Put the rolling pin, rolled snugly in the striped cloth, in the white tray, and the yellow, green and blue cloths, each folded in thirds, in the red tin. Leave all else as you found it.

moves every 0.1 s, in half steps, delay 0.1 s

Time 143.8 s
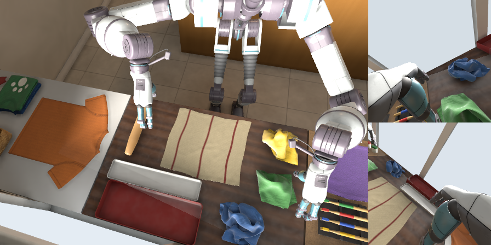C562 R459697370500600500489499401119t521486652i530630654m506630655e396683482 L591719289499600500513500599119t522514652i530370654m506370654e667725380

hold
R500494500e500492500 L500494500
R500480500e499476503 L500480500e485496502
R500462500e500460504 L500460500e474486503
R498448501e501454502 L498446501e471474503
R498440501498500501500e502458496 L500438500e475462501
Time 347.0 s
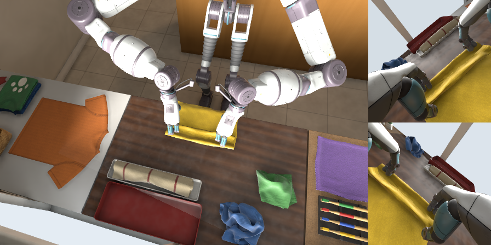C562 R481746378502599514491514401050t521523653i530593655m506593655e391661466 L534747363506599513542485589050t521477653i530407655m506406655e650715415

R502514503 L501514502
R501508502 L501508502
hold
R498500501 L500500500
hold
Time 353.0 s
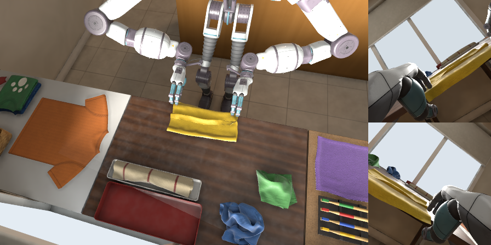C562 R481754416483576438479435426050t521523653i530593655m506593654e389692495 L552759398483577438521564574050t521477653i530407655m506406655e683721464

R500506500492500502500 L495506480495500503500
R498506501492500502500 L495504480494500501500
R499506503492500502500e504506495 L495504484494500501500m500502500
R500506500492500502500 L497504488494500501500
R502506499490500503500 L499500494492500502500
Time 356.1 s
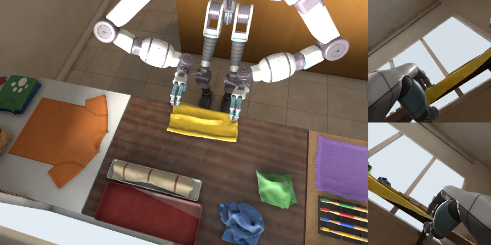C562 R481757413477553418486415449025t522536653i530581654m506583654e395703494 L549761391477551417514586549060t521482653i530402655m506402655e677728468

L500500500498500501500
hold
hold
hold
R501498502t500503500i500497500m500497500 L499498503t500495500i500503500m500504500
R501496502t500504500i500496500m500496500 L500496504t500491500i500507500m500507500
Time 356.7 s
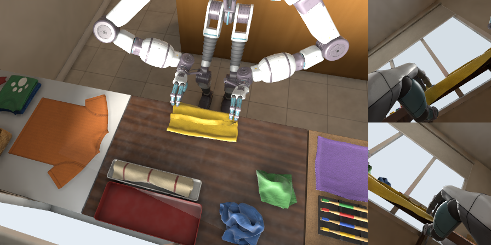C562 R481757413477553418486415449030t522533653i530583654m506583654e395703494 L549761391477550417513587548060t521482653i530402655m506402655e677728468

R501496502i500496500m500496500 L502492508t500489500i500510500m500510500
R501496502t500503500i500496500m500496500e496504514 L502492508t500489500i500511500m500511500
Rt500503500i500497500m500497500e497508523 L502492508t500490500i500511500m500511500
R499498503 L503492510t500490500i500511500m500511500
Ri500499500 L503492510t500497500i500505500m500506500
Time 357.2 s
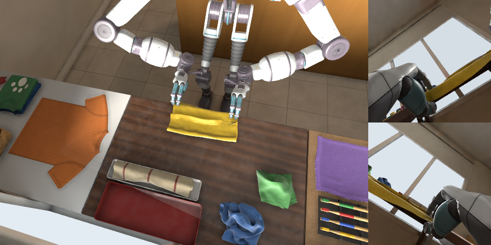C562 R481756414477553418486415449019t522538653i530577654m506577654e395704497 L550759393477550417513586548029t521466653i530417655m506417655e678727468

R501500502t500509498i500493498m500497499 L503494510t500497500i500505500m500505500e507494496
Rt499501500i500499500m500499500 L503494510502500499500t500496499i500504499m500503499
Rt500504499i500497499m500499499 L503494510t501485496i500511497m500506498
Rt501509497i500494498m500497499 L503494510504500500500t502475491i499516494m501509496
Rt500498501i500501501m500501501 L502496511t502481494i499513496
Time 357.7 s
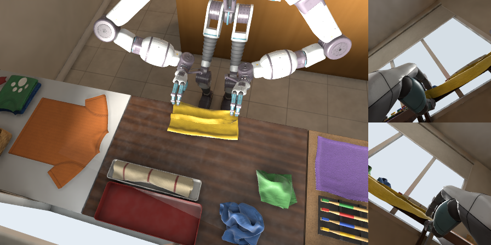C562 R481756414477553418486415449012t522542652i530574654m506575654e395704497 L551757395477551417514586549013t522458652i530426654m506424654e679726468

Rt500502500i500499500m500499500 L502496511t501493498i500506499m500504499
Rt500505499i500495499m500498500 L503498510502500499500t501497499i500504499m500500501
Rt500506498i500495498 L502498508t500499500i500503499
Rt500501500i500497499 L502498508502500499500t500501501i500501500
Rt500497501i500498500 Lt500503502i500500501m500499501
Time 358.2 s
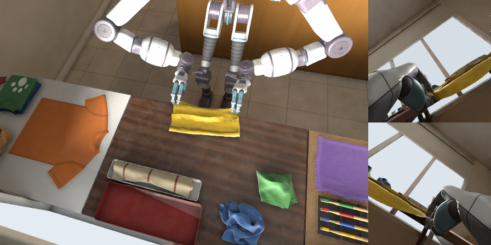C562 R481756414477553418486415449003t522549651i530572654m506573653e395704497 L551757397477553418514585551000t522450650i529431653m506430653e680725469

Rt500496501i500499500m500501500 Lt500504502i500499501
Rt500496501 Lt500504501
Ri499500500m500501501 Lt499508501i500494501m499495501
Rt500498501
Rt500498501
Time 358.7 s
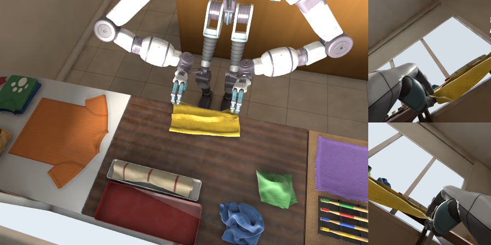C562 R481756414477553418486415449009t522544652i530573654m506573654e395704497 L551756398477553418514585551010t521457652i529427654m506426654e681725470

hold
Ri501500500
Rt500497500i501503500m500503500
Ri501504500
hold
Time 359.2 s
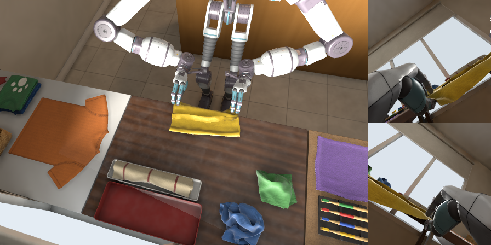C562 R481756414477553418486415449013t522541653i530575654m506575654e395704497 L551756398477553418514585551016t521460653i529424655m505424655e681725470

Ri500501500
Rt500501500m500499500 Li500502500m500502500
R501498502t500504500i500496500m500495500 L498500501t500496501i500505500m500505500
L497500502
R502496503i500496500m500495500 L496500505t500495500i500506500m500505500
Rt500503500i500496500m500495500 L496500505t500494500i500505500m500505500
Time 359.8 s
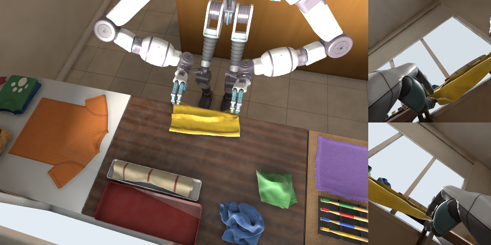C562 R481756414477553418486415449010t522543653i530574654m506573655e395704497 L551756398477553418514585551009t521458654i529428655m505428655e680726470

R501498502m500495500 Lt500494500i500506500m500505500
Rt500503500i500496500m500494499 Lt500495500i500506500m500506500
Rt500503500i500496500m500493499 Lt500494500i500506500m500506500
Rt500503500i500496500m500498499 Lt500493500i500506499m500506500
Rt499504500i500495500 Lt501495499m501502499
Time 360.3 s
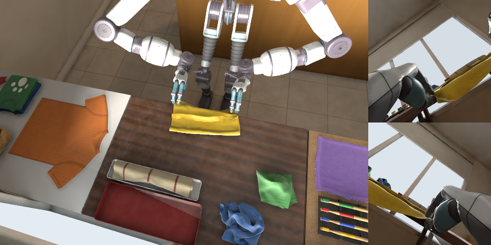C562 R482755414477553418486415449002t522547653i530569655m505569656e395704497 L551756399477553418514585551000t521453655i530434656m505436656e680726470

Ri500494500 Lt502484495i500512496m501506497
Rt500505500i499498499 Lt503473490i499519493m501509495
Rt500505500 Lt504465485i498524490m501512494
Rt500506500
R500502500t501505498i500493498m500498499
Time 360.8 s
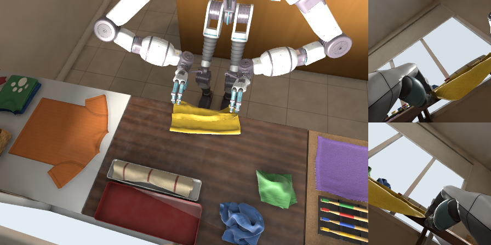C562 R482755415477553418486415449000t521550654i530569656m506568655e395704497 L551756399477553418514585551000t521451655i531436655m506439654e680726470

Rt502515494i500486495m501494497
Rt503525489i499479492m501490496
Rt504528487i499477490m501489495
hold
hold
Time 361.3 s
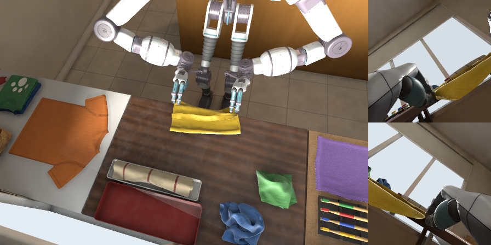C562 R482755415477553418486415449000t521554652i532567655m506566654e395704497 L551756399477553418514585551000t521451655i531437655m506440654e680726470

Ri491482492
Ri490484493m500492496
Ri493482492
Ri499480491
Rt506522491i499481492
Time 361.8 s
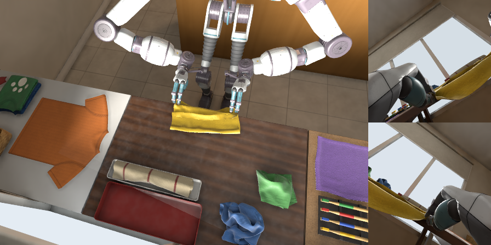C562 R482755415477553418486415449000t519556652i530566655m506566654e395704497 L551756399477553418514585551000t521451655i531437655m506440654e680726470

Rt506518493i500484493m501494497
R498502497t507516494i503485494
R498492492504500500500t506517494i501484494 L499490494504500500500
R497478483508500498500t506518493 L498478485508500498500
R496464477510500497500t505519492i499484493 L498466476510500497500
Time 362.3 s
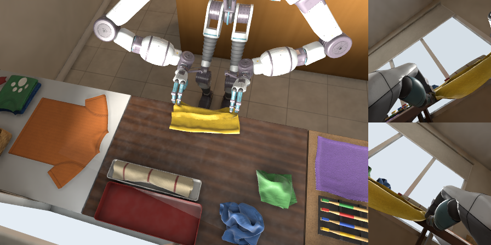C562 R482754414477554419486416448000t518555652i530566655m506567654e394702497 L550755398477555419514584553000t521451655i531437655m506440654e680725469

R495456475511500496500t506520492i499483493m500492497 L497462474511500496500
R491448468511500496500t505518493i499486494m500494497 L496456470514500496500e503486468
R492448470516500495500t505518493 L494454466514500496500e501484462
R492446466516500495500t505519492i498485493m501493496 L494454462516500495500e498486460
R490444462518500494500t505520492i498484493 L492452458518500494500e494488457
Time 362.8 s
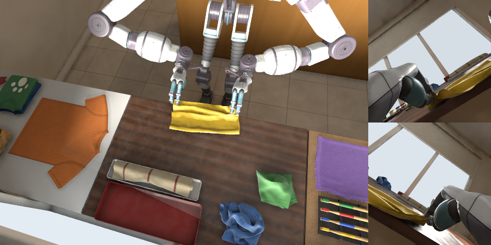C562 R480744409479563425483422440000t519554652i531565655m505567654e390696497 L550746392479563425517578561000t521451654i531437655m506440654e681723463

R487444457519500493500t505521492 L490450450520500495500e489488449
R485438451521500492500t506521491i499483492m501492496 L489446444520500495500e483486438
R484436444522500494500t506522491i500482492 L489444442522498494500e479484431
R484436444522500494500t506523490i500481492m501491496 L488444443522498494500e475484429
R487434450522500494500 L487442445522500494500e472480428
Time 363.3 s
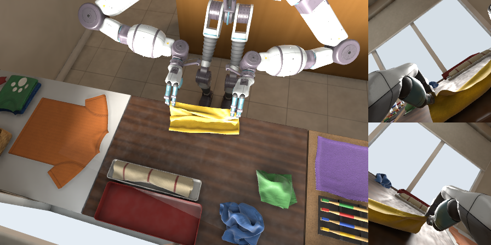C562 R477729396483577438480436426000t519555652i530566655m506567654e385680491 L547733379483577438520564574000t521451654i531437655m506440654e676719446

R487436454522500494500t506524489i498480491m500490495 L489442449522500494500e472480428
R488432456521498492500t506525489 L489440453522500494500e470476427
R487432457521498492500 L489438453522502494500
R488432459521498492500e493438481 L489436453522504494500
R489432460522498494500i495484492e494438478 L488436456522504494500
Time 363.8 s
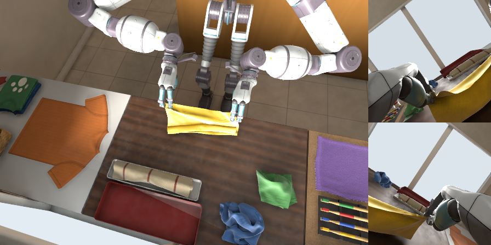C562 R474713385488588453477452415000t518556652i534562654m505567655e383666486 L544719367487588454524548584000t521451654i531436655m506440654e669712428

R491430464520496495500e496440481 L490434459520504495500
R491430468520494495500e498444485 L492432466520504495500
R494430478519494493500e498448489 L494432473518504494500
R495428484518496494500i496483492e500452488 L494432482518504494500
R498424492518496494500e501452490 L498428492518504494500
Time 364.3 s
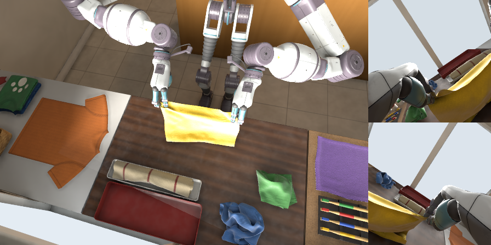C562 R472698378493594468479467408000t518556651i533563654m505567655e383654483 L542704359490594469529533590000t521451654i531436655m506440654e662705416

R499422498519496496500e499450491 L501424497518504494500
R502418503517496497500i494487493e501450490 L501420502518504494500
R503416505517496497500i493488494e503450489 L501416502517504493500
R504418507516496495500 L501418502515502494500
R501424506514496496500i497485493 L499424503513502495500e474444455
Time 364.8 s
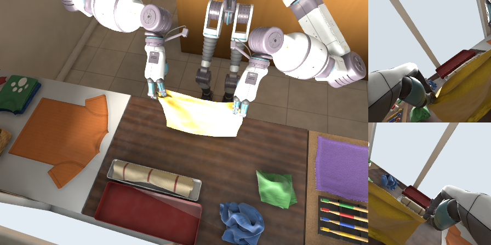C562 R472676379497599483482483403000t515557651i530562654m504569655e383640480 L542683359494599484535517592000t521451654i531436655m506440654e652692401

R501440506512496497500i500483492 L500440504511502496500e492434463
R500452504511498498500 L502450503510502497500e507428473
R502470503i495488494 L503472501e508452486
Ri494491495 L502488499
Ri494490495
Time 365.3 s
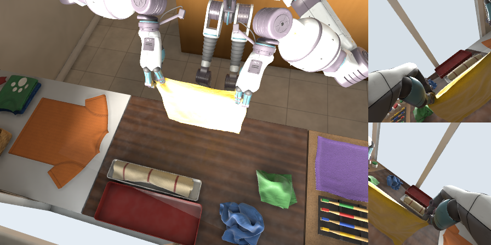C562 R472664380499600491484491402000t516558651i535557652m505570655e384634478 L542671360497600492536509593000t521451654i531436655m506440654e652680395

Ri496488494
hold
Ri499486493
Rt510522490
hold
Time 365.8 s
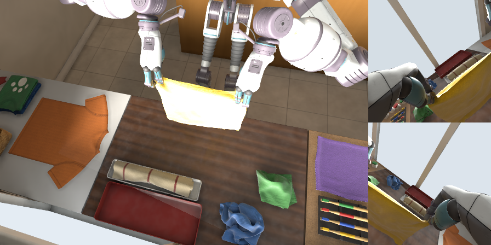C562 R473664381499600491483491402000t515558651i532559653m504570656e384634478 L542671360497600492536509593000t521451654i531436655m506440654e652680395

hold
Ri496488494
hold
Ri497487494
Ri500485493
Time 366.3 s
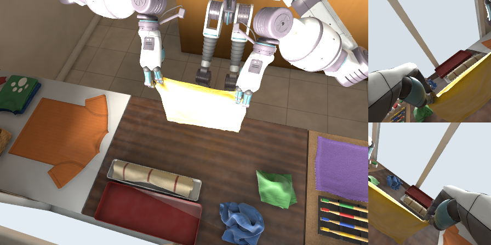C562 R473664380499600491483491402000t512558650i528560653m504571656e384634478 L542671360497600492536509593000t521451654i531436655m506440654e652680395

hold
R499500503 L501502502502500499500
R501506509504500500500 L502510508505500497500e512484500
R503510517509502499500 L503520517508498498500e519474501
R505516525512502497500 L505526525511498496500e517478502
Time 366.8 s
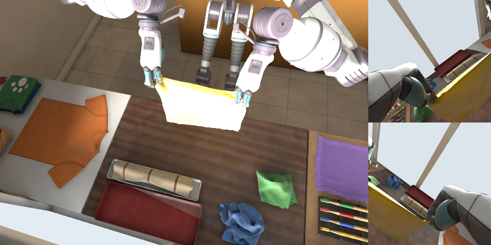C562 R473664381499600492483492402000t511558650i527560653m504572656e384635478 L542671361497600494536507593000t521451654i531436655m506440654e652679395

R507518528514504496500 L505532529513496495500e517482502
R505518529515504498500 L504534530513496495500e515476503
R506522527515504498500 L503538529513496495500e514486504
R505522520512502497500 L504536523511498496500
R505524516511500498500 L505534516510500497500
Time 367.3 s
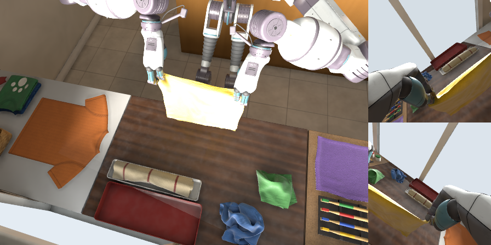C562 R474669388501600504480504402000t511558650i527560653m504572656e384635477 L543679369501600503534496594000t521450654i531436655m506440654e656674395

R503524512 L504530511508500498500
R502524511504500500500 L503526510506500499500
R501524509504500500500 L502524508
R500526504 L500526504503500498500
R499528498 L499528498502500499500
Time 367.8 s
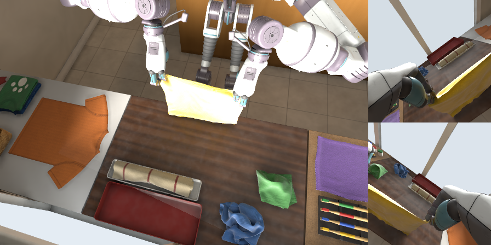C562 R475675392502600510480510402000t511558650i527560653m504572656e384637478 L544686372503600509533490594000t521450654i531436655m506440654e657677397

R497530490 L498530492
R493530481497500499500e502508499 L496530481497500502500
R494532473496500500500 L494532473496500500500
R491532468494500501500 L493534467494500501500
R489534465494500501500 L491534464494500501500
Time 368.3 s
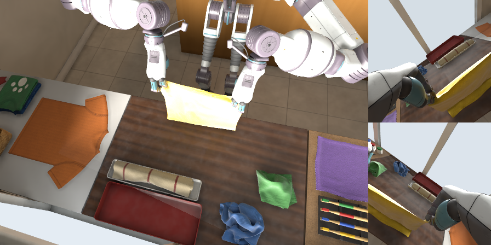C562 R474683389502600509480509402000t511558650i527560653m504572656e384640477 L543694369503600509533491594000t521450654i531436655m506440654e658680399

R487536461494500501500 L491536461493500504500
R487538461494500501500 L490536462493500504500
R487540461492500502500 L491540461494500501500
R488540459492500502500 L490542459494500501500e500512504
R487542457492500502500e504518491 L488544456492500502500e495522507
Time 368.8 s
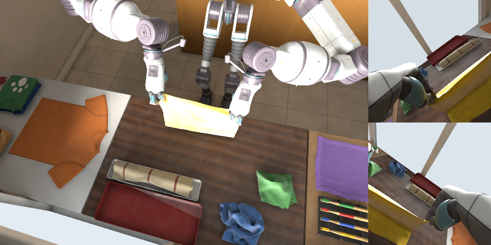C562 R472692379501600504480504402000t511558650i527560653m504572656e385645475 L541703360501600504533496594000t521450654i531436655m506440654e658685400

R487544454492500502500e506516490 L487542454492500502500e492532509
R487544454492500502500 L487544454492500502500
R486546455494500501500 L490544455492500502500
R486544455493500500500 L490544455492500502500
R486542455491500501500 L488544456493500504500
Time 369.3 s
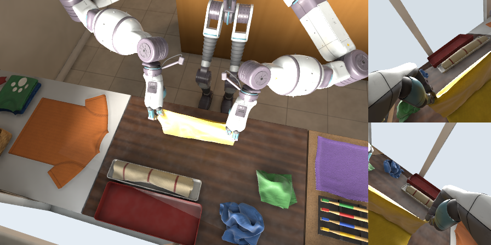C562 R468704367499600498480498402000t511558650i527560653m504572656e387652472 L537715347499600498533502594000t521450654i531436655m506440654e655692402

R486544455490500503500 L488544456492500502500
R486546455490500503500e510520485 L490546455490500503500
R485548453492500502500 L489548453490500503500
R484548452491500501500 L490550450490500503500
R486546452489500502500 L487548450490500503500e488516503
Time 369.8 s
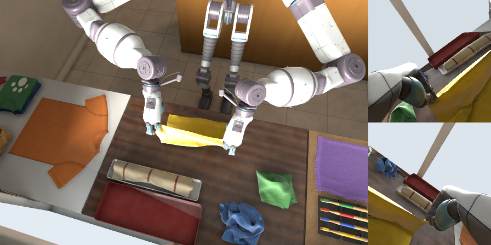C562 R465714356498600492481492402000t511558650i527560653m504572656e389656469 L534725337497600493533508594000t521451654i531436655m506440654e653696403

R486546452489500502500 L489548453492500502500
R487542457492500502500 L489542458492500502500
R487540461492500502500 L491538461492500502500
R489530469 L493532467493500504500
R491524477494500501500e507510492 L495524475495500503500
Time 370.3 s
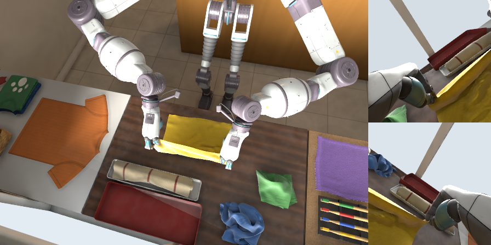C562 R462726344497599485481485403000t511558650i527560653m504572656e392664465 L531737324495599486533515593000t521451654i531436655m506441654e648701403

R495512487 L497514488
R497504495
hold
hold
hold
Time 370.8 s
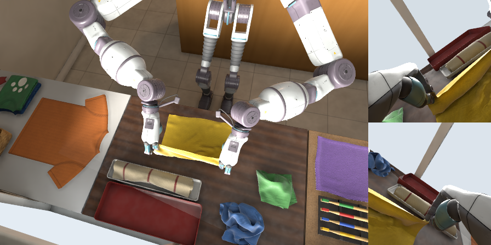C562 R461728342497599483481483403000t511558650i527560653m504572656e393664464 L530739322494599485533516593000t521451654i531436655m506441654e648703404

hold
R501506506496502500500 L504500507494500501500
R503512512490502503500 L507500517490498503500
R505520520486502504500 L510502525486496504500
R507520524481502504500 L511500526482496506500
R508522526481502504500 L511504531481498507500
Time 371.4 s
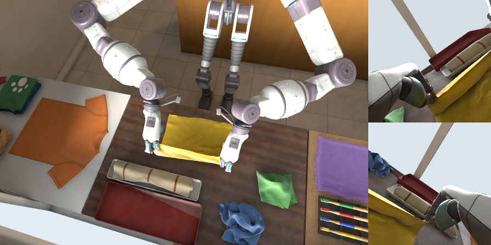C562 R462730343495597478480477405000t511557650i527560653m504572656e392667467 L531739325492597479531522592000t521451654i531436655m506441654e650704406

R511524526481502504500 L511504531481498507500e527514531
R508526526482500506500 L508504530482496506500e523514528
R507530528482500506500 L508506530482496506500
R506532531480500505500 L507514533481498504500
R508534534480500505500 L509518532480498505500
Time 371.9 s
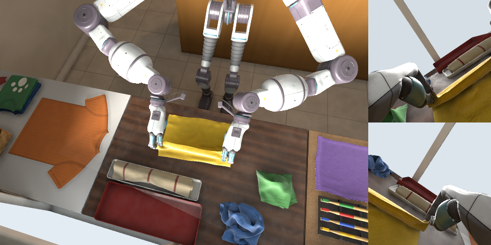C562 R464735349492592463480462410000t511557650i527560653m504572656e391675474 L533740331488592464527538588000t521451654i531437655m506441653e657709414

R508534534480500505500e498534529 L506522531480498505500
R506532531481500504500 L507522528482496506500
R506528527484500505500 L507520524484498505500
R505522520488500503500 L506516518488498503500
R504514511 L503510510
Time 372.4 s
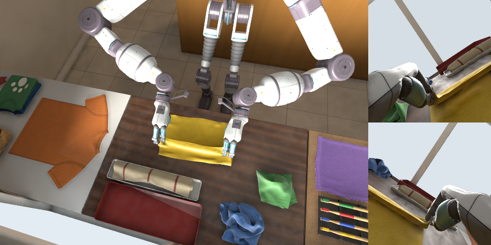C562 R466743356489585448482447417000t511557650i527560653m504572656e390684481 L535744338485585449523553582000t521451654i531437655m506441653e661716424

hold
hold
hold
hold
hold
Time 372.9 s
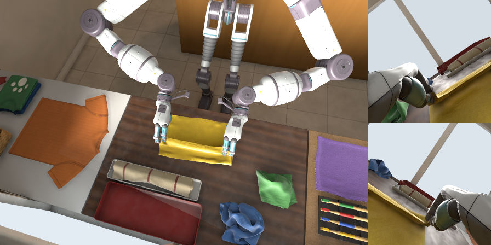C562 R466744358488583446482444419000t511557650i527560653m504572656e391686482 L535745339485583447523555580000t521451654i531437655m506441653e661717425

hold
L502500499
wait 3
Rt513518493i502489495m502488494 Lt503471488i497518492m500504497
R498498501t511499500i502505500m502500497 Lt502492495i498498499m500490500
R498498501503500501500t510476503i502523502m502514498 L503498501503500501500t501515499i501482501m500476502
R498496501504500500500t509468503i501529502 L503496501t503522500i503480499m500472502
Rt509467502i501527501m500516499 L503496501504500500500t501527501i502476499m500480501
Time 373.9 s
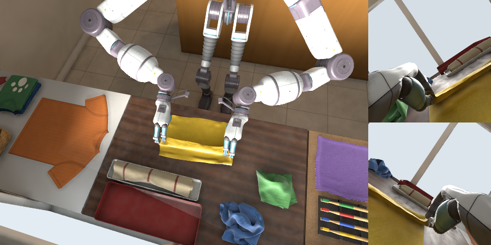C562 R466744358488584447482445418021t520539653i529578654m506582654e390685482 L536745339485584448522554581019t521461653i529422655m506420655e662717425

R500498504504500500500t502485500m500509500 L501498502503500498500t500515500i501486499m500489500
R501500509506500499500t500496500i500505500m500505500 L505498504505500497500t500505500i500493500e504488491
R501500513508500498500i500500501 L507500512508500498500i500499500e508486493
R502502524510500497500 L512500521511498498500e511486498
R505502532512500497500i500499500 L515502530512498497500e513488502
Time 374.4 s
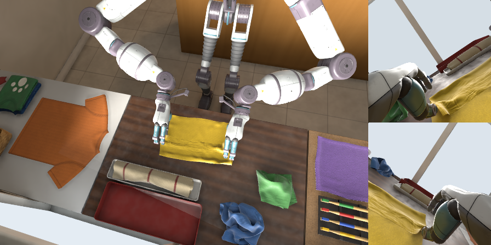C562 R466744360489586451481449416046t522524653i530591655m506591654e390684482 L537745341486587452523550583046t521475653i530409654m506409655e662715424

R505502536514500496500 L517502534514498496500
R506502534514500496500 L516500535514498496500
R507496528514500496500 L513496530514498496500
R507494524515498498500 L511494526514498496500
R506488518515498498500e493472495 L509488520516498495500
